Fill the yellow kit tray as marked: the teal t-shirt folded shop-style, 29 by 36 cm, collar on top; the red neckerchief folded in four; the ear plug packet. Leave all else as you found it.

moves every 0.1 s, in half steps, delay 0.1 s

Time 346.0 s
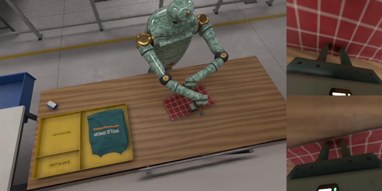C565 R595782350500600500406500465034e534715386 L581782386500600500407500464034e638707426

hold
R500502500
R500504500
hold
hold
R500504500500500500496 L500506503500500500496
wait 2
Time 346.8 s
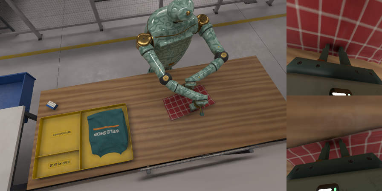C565 R595782350500600500406500465030e534715386 L581782386500600500407500464030e638707426

hold
R500504500500500500496 L500506500500500500497
hold
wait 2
R500504500501500498497 L502506501500500500496
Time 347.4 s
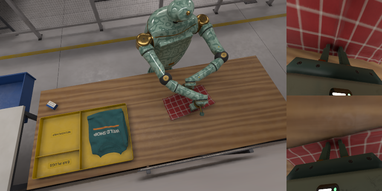C565 R595782350500600500406499465026e534715386 L581782386501600500407500464028e638707426

hold
hold
hold
R500504500500500500496 L500506500500500500496
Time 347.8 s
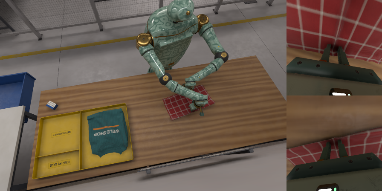C565 R595782350500600500407500464024e534715386 L581782386500600500407500464024e638707426

hold
hold
hold
R502504501500500500497 L500506500500500500497
hold
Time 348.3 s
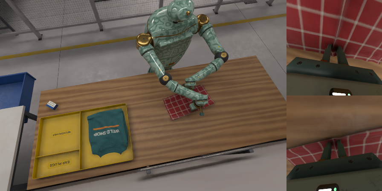C565 R595782350500600500407500464017e534715386 L581782386501600500407500464018e638707426

hold
hold
R500504500501500498496 L500506503500500500496
hold
hold
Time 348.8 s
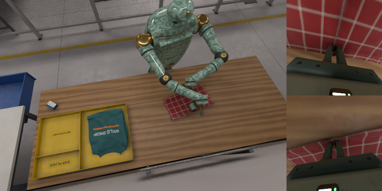C565 R595782350500600500407500464013e534715386 L581782386501600500407500464014e638707426

hold
R500504500500500500497 L500506500502500501496
hold
R502504501
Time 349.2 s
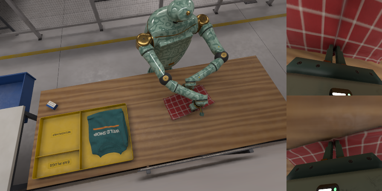C565 R595782350500600500407500464011e534715386 L581782386500600500407500464010e638707426

hold
R502504501500500500495 L502506501500500500495
R502504501500500500495 L502506501500500500495
R499504502500502500495 L499506502
hold
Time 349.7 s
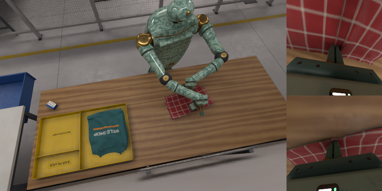C565 R595782350500600500407500464002e534715386 L581782386500600500407500464002e638707426

hold
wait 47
R500500500 L499504502
R500496500 L500500503
R500488500 L500492503
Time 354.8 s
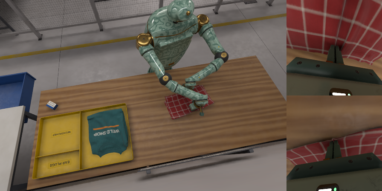C565 R595782350500600500406500465002e533715386 L581782386500600500407500464002e638707426

R499480502 L499484502
R500478503 L499480502
R499478502 L499478502
R500476500 L500476500
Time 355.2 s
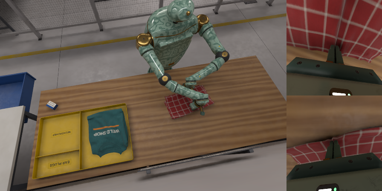C565 R595778350500600500406500465002e532714385 L581778386500600500407500464002e639704426

R500474500 L500474500
R499478502 L500478503
R499484502 L500484503
hold
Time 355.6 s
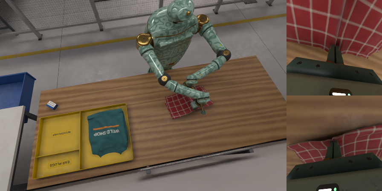C565 R595773350500600500406500465002e531712383 L582773386500600500407500464002e640701425

hold
hold
hold
R499492502 L499492502
R499484502 L499486502
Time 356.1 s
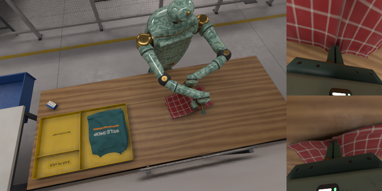C565 R595773350500600500406500465002e531712383 L581772386500600500407500464002e640701425

R499478502 L500480500
R500474500 L500476500
R500474500 L499472502
R499474502 L499474502
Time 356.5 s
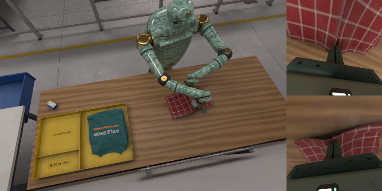C565 R595767350500600500406500465002e530710382 L582767386500600500407500464002e640697425

R499480502 L499480502
R499486502 L500486500
R502492501 L500492500
R502496501500498500500
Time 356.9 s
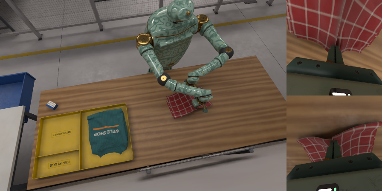C565 R595764350500600500406500465002e530708382 L582764386500600500407500464002e641695425

hold
hold
L499500502
L499504502
L500508503500500500506
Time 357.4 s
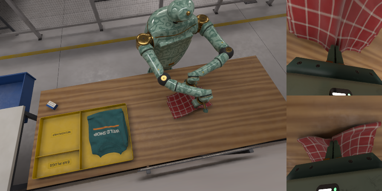C565 R595764350500600500407500464002e530708382 L581764386500600500407500464002e640695425

L502510501
L502510501500500500516
L502506501
L503504500498500499516
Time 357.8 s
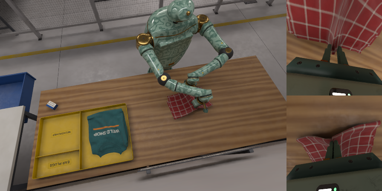C565 R595764350500600500407500464002e530708382 L582767386500600501407500464022e641697425

L503504500
L503504500500500500516
L506504499
L506502499500500500516
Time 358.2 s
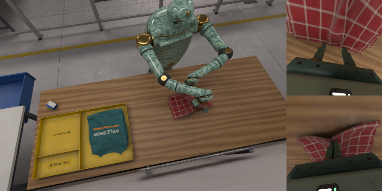C565 R595764350500600500407500464002e530708382 L583768385500600500407500464054e641698426

L504502498
L504504498500500500507
L506504499
hold
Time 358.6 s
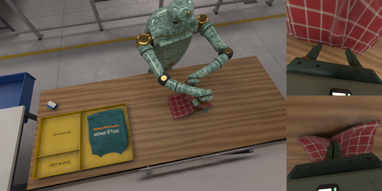C565 R595764350500600500407500464002e530708382 L584769385500600500407500464077e641698426

hold
L500498500
hold
hold
L501508498500500500509
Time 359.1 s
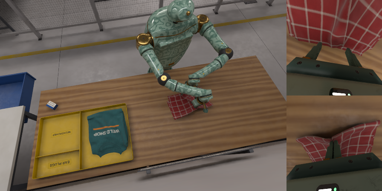C565 R595764350500600500407500464002e530708382 L584769385500600500407500464077e642698426

L502516494500498500522
L503522490
L504524491500498500500
L502528494500498500500
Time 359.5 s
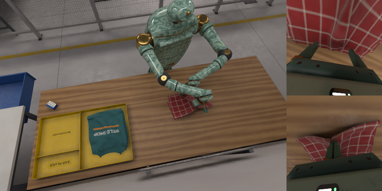C565 R595764350500600500407500464002e530708382 L585773383500600501407500463099e640701426

L501530496
L502526497
L501522498497500500503
L500512500
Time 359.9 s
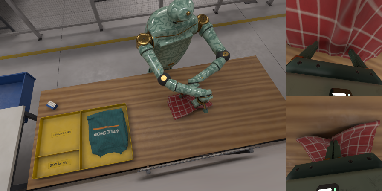C565 R595764350500600500407500464002e530708382 L585779382500600500407500463099e639705426

hold
hold
L500498500500500500486
hold
hold
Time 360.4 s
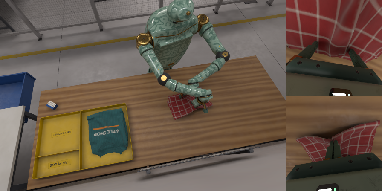C565 R595764350500600500407500464002e530708382 L585780382500600500407500463088e640706426

hold
L499500502500500500485
L502500501
L502498501500498500491
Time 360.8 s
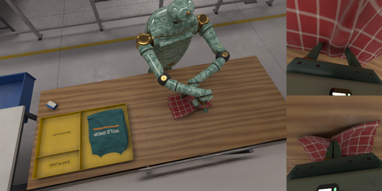C565 R595764350500600500407500464002e530708382 L585780382500600500407500463073e640706426

L502496501
L499494502500500500491
L499490502
L502488501500500500490
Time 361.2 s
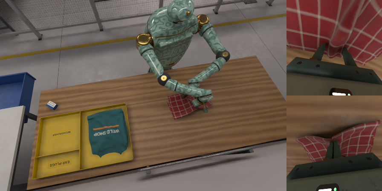C565 R595764350500600500407500464002e530708382 L586779382500600500407500462055e640705426

L502488501
L502488501500500500490
L500488500
L499490502500500500494
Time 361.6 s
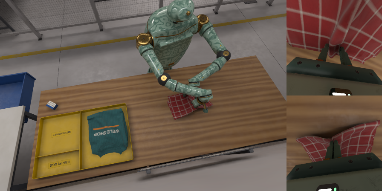C565 R595764350500600500407500464002e530708382 L586777382500600500408500462035e641703426

L499492502
L502494501
hold
hold
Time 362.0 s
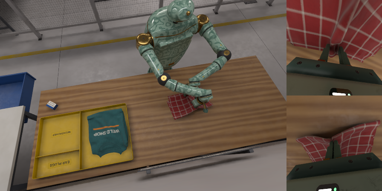C565 R595764350500600500407500464002e530708382 L586775382500600500408500462029e641703426

hold
L499504502500500500505
L499510502
L500514500
